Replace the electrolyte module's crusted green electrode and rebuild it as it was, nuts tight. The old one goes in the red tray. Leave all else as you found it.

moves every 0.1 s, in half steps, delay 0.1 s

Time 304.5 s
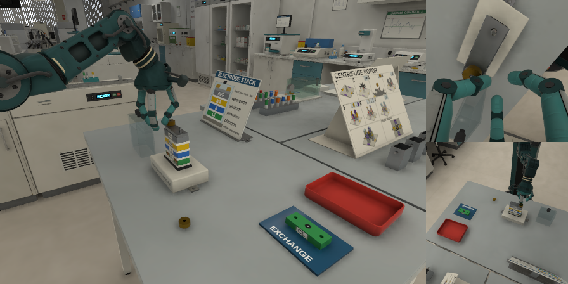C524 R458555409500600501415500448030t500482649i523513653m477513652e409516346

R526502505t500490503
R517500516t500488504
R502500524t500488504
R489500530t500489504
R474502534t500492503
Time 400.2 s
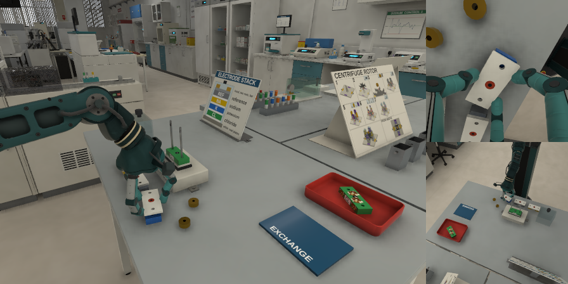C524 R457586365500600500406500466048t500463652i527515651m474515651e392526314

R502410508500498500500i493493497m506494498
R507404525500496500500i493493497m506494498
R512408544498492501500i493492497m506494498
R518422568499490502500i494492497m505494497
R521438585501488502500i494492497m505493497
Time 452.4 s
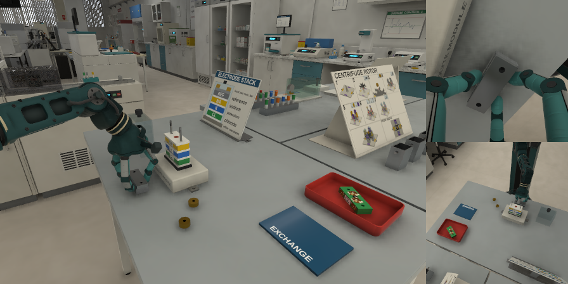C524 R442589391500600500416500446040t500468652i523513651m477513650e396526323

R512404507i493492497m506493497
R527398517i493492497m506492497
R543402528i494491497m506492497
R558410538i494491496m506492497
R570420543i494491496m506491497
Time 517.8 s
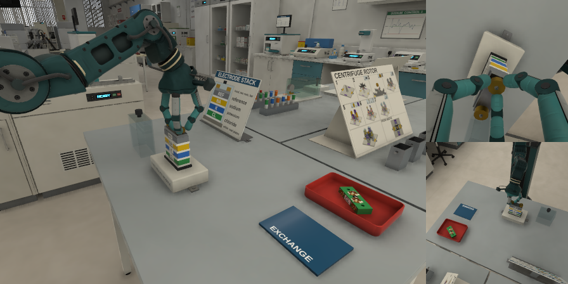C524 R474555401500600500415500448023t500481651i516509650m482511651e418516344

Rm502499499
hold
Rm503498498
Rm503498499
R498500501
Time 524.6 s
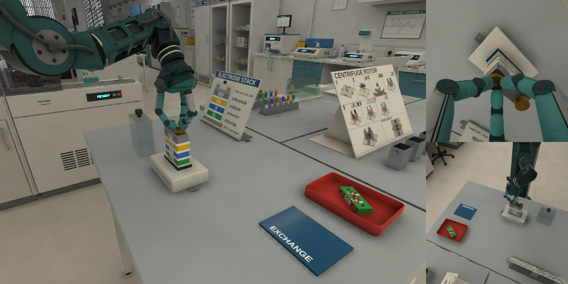C524 R473554402501600501429500570012t500486648i513507649m488507649e423504360

hold
Rt500509496i484491490m516491490
R503512497499500502500t500502499i493496496m507496496
R503512497499498502500t500494503i504502502m496503502
R503512497498490501500t500490504i508505503m491505503
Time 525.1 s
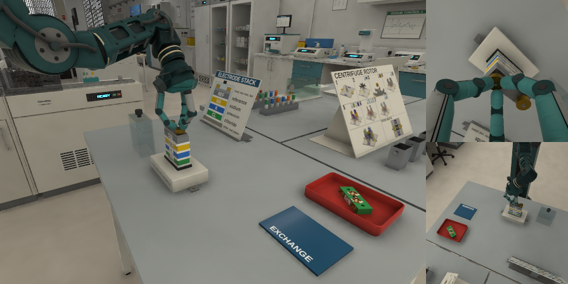C524 R473554402500600501430500571012t500486648i513507649m488507649e424504360

R503512497498454501500t500489505i509505504m490506504
R501512498500414500500t500487505i508505503
R501512498500392500500t500485506i503502501m498501501
R501506498500394500500i500500499
R502498499502432499500t500501500i499499500
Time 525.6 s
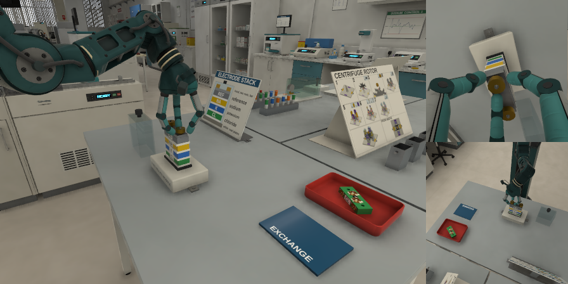C524 R474556402500600500401500517035t500472654i522513653m479512653e419511353

Rt500505499
hold
R500502500
hold
hold
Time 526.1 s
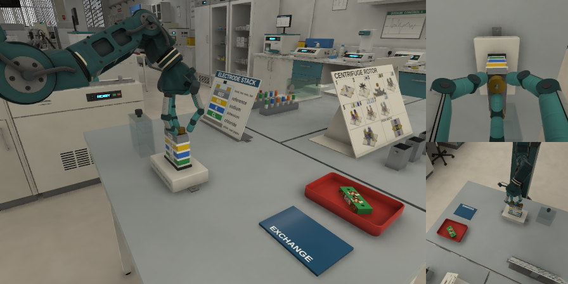C524 R474555402500600501400500497031t500476653i521512653m479512653e418513349

hold
R499502498
hold
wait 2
Rt500506500i495497500m505497500
hold
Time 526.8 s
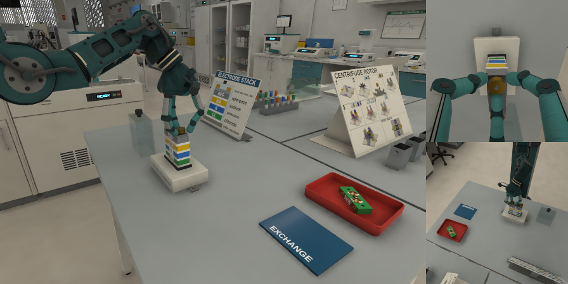C524 R474556401500600501400500498031t500476653i521512653m479512653e418514349

R500500500500502500500t500506500i495497500m505497500
Rt500505498i494497497m505497497
R500500500500504500500t500512494i485491491m515491491
R500500500500510500500t500519490i477487485m523487485
R500498500500546500500t500520489i476486484m524486484
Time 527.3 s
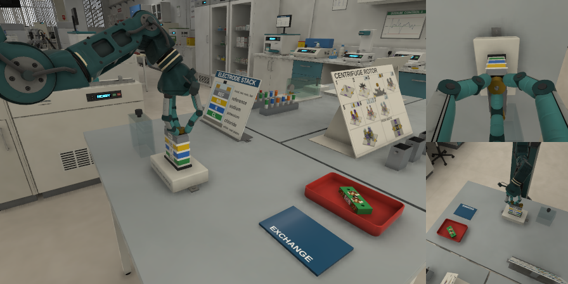C524 R474556401500600501400500499020t500482653i516509652m484509652e418514349

R500498500500586500500t500521489i475486484m525486484
R500498500498608501500t500521488
R499498498498606501500i475485483
R498498499498570501500m523487485
Rt500518490m525485483
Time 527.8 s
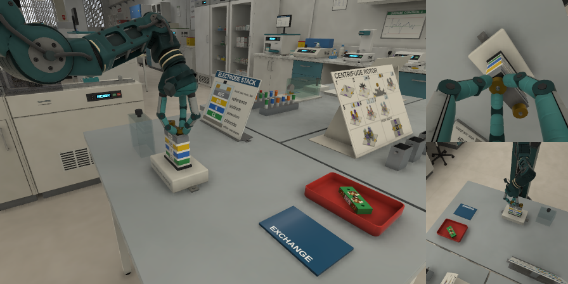C524 R474556401500600500422500563018t500484651i516509652m484509652e423506358

hold
R501498502500502500500
Rt500515492i481489488m520489488
R500498500500504500500t500505498i493496497m507496497
Rt500500499i501500500m499500500
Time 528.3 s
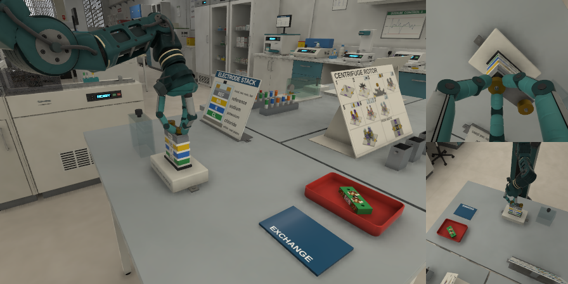C524 R474556401500600500430500572019t500483652i515509652m484509652e424504360

Rt500499500m499501500
Ri501501500m498501500
Rt500499500i501501500m498501500
Rt500495500i505503500m495503500
R500498500t500493500i507504499m494503500
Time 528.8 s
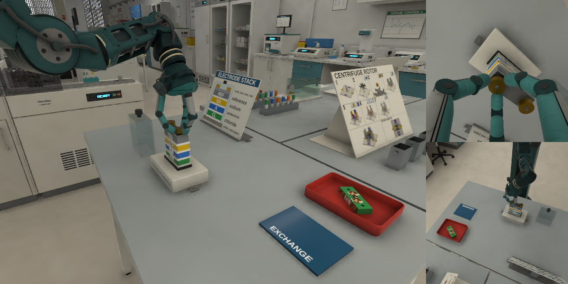C524 R474556401500600500431500573025t500480652i518510653m481511652e424504360

R500494500i505503500
R500482500m498501500
R498468501500498500500
R492452508500494500500
R482444519500490500500
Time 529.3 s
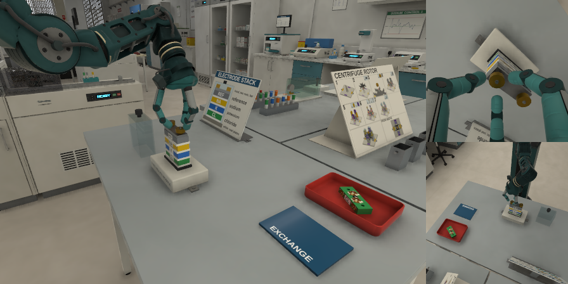C524 R474551402500600500431500572037t500473652i524514652m477514652e424504361

R467458540500484500500
R451482557500476500500
R436498571500470500500
R432502578500466500500
R431502581500466500500
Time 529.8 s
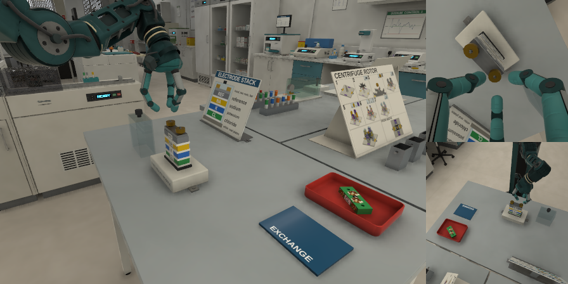C524 R462544415501600500418500557037t500473652i524514652m477514652e419501366

R430504579500466500500
R430504579500466500500
R432504578501466502500
R434502578502466501500
R439502572502468499500
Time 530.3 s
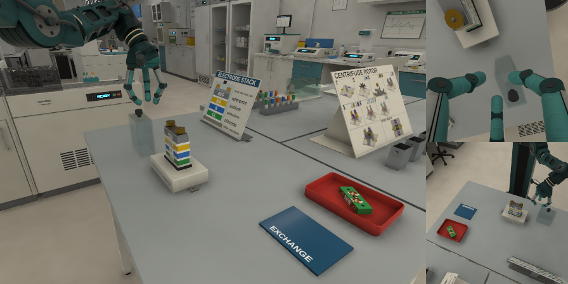C524 R444545436500600499404500529037t500473652i524514652m477514652e410495377

R449506557502474499500
R462512543502482501500
R480522524502490501500
R492528510
R500522500
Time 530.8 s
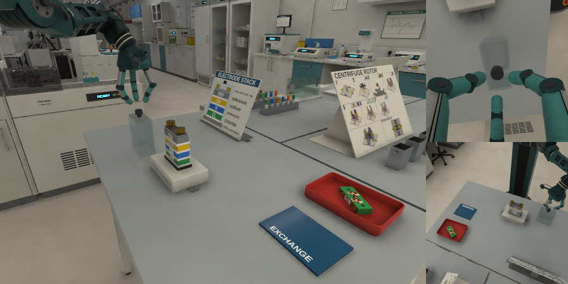C524 R433548447500600500401500512037t500473652i524514652m477514652e404486384

R500508500500500500500
hold
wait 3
R502498499
hold
hold
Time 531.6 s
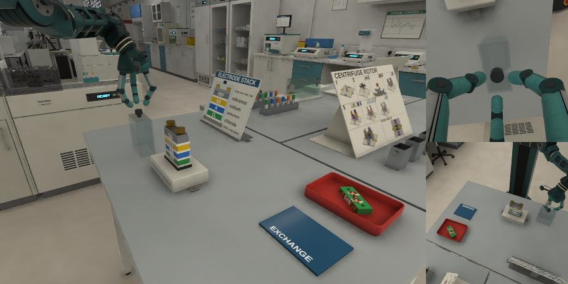C524 R434550448500600500401500511037t500473652i524514652m477514652e404485385

hold
R499510498
R501520496
R501528496
R501530498
R500526500
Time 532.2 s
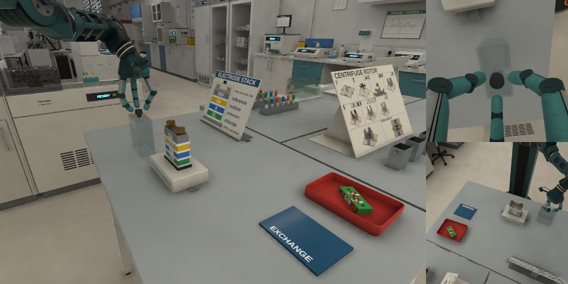C524 R434555447500600500401500511037t500473652i524514652m477514652e404485385

R500518500
hold
hold
R500500500
hold
hold
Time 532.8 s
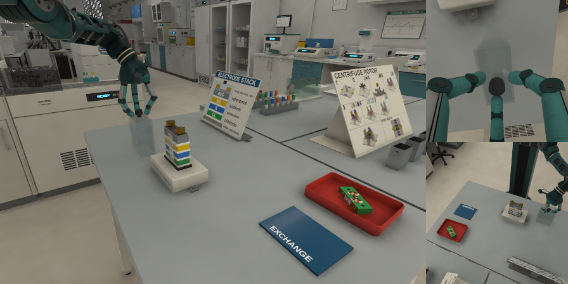C524 R434558447500600500401500511037t500473652i524514652m477514652e404483386

Rt500502500i498499500m502499500
Rt500508500i493496500m507496500
Rt500511500i490494500m510494500
Rt500502500i496498499m503498499
Rt500507497i490494495m510494495
Rt500512494i485492491m515491491
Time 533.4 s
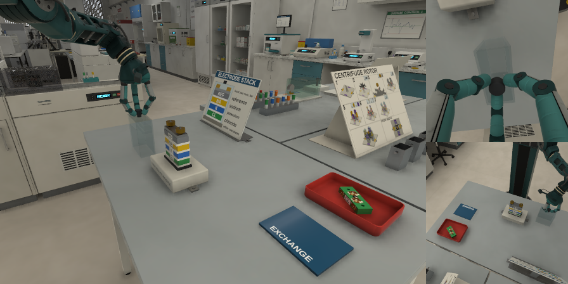C524 R434558447500600500401500511022t500480652i516510652m483510652e404483386

Rt500513494i484491491m517490491
Rt500509496i488493494m513493494
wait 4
R502496499
R502482499
R500462500
R500436500
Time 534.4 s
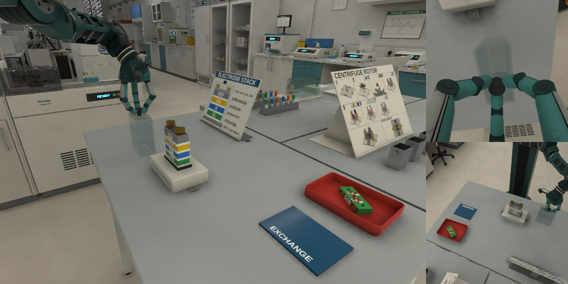C524 R434556447500600500401500511018t500483651i515509651m485509652e404484386

R500412500t500510495i487493493m514492492
R499400498t500511495i485492492m516491491
R501396496t500513494i483490490m518490489
R511398487i482490490m519490489
R526406474
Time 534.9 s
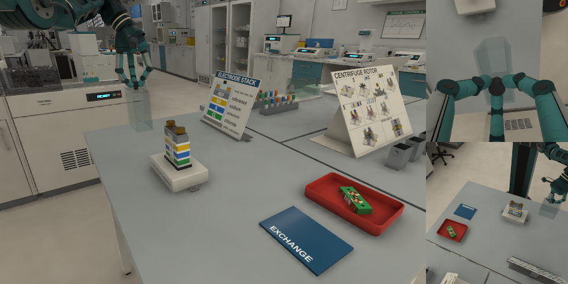C524 R434532447500600501401500511018t500483651i515508651m485509651e404487384

R543428453
R558448437498498501500
R567468426
R571480425
R570486423
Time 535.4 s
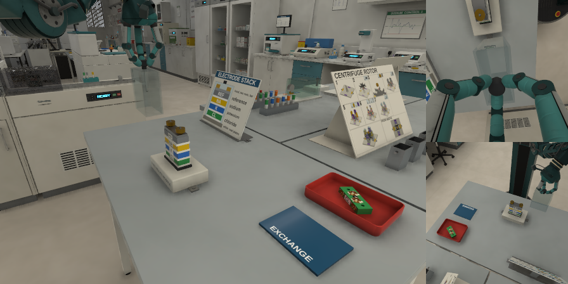C524 R447517432500600500401500511018t500483651i514508651m485509651e411490380

R569486425
R569486425500498500500
R568486428
R556490437
R541494454
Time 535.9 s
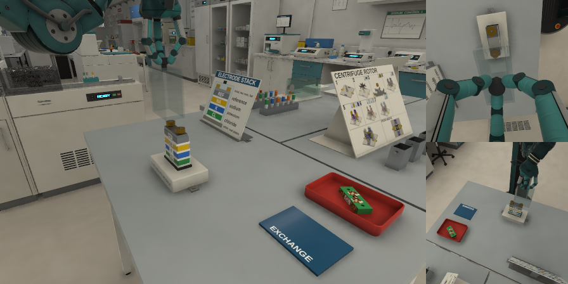C524 R465514413500600501400500510018t500483651i514508651m485509651e422497370

R524506473
R510516491
R500514500
R498506501
hold
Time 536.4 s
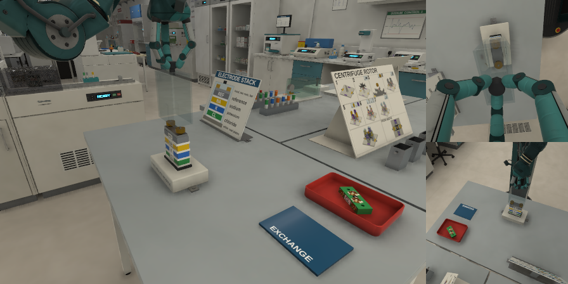C524 R470516408500600500400500510018t500483651i514508651m485509651e425499366

hold
R499506498
R499516498500502500500
R498526501
R498530501
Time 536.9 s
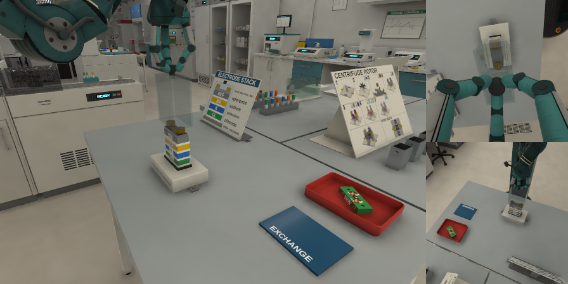C524 R470518408500600500401500511018t500483651i514508651m485509651e424500365

R498540501
R499550498
R499558498
R502562499
R500564500
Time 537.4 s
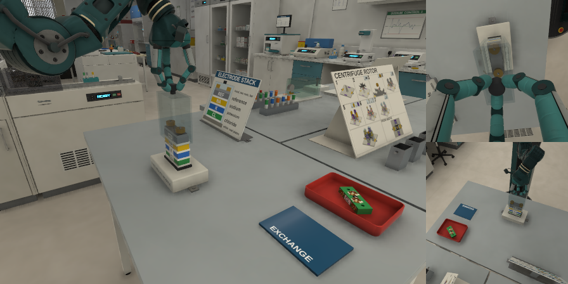C524 R469531408500600500401500511018t500483651i514508651m485509651e421505361

R500562500
R500552500
R500536500
R499518498
hold
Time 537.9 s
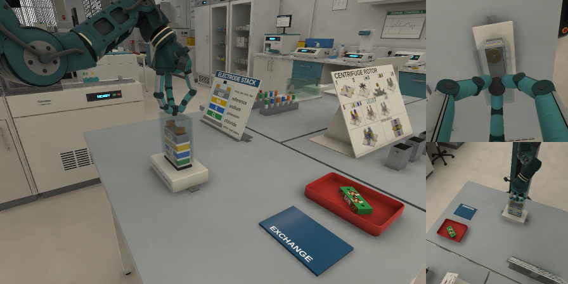C524 R470545408500600500401500511018t500483651i514508651m485509651e419508357

R500498500
hold
R500500500
R500504500
R500510500
R498514501
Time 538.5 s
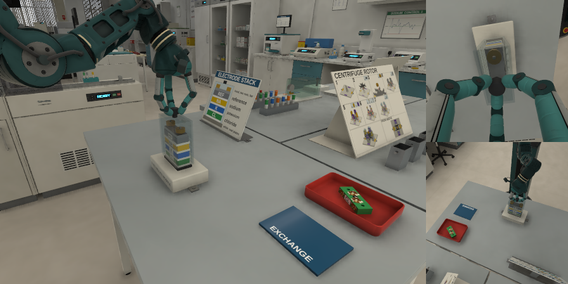C524 R470546408500600500401500511018t500483651i514508651m485509651e419509357

R498514501
R500508500501500498500
hold
R499500498500500500500
hold
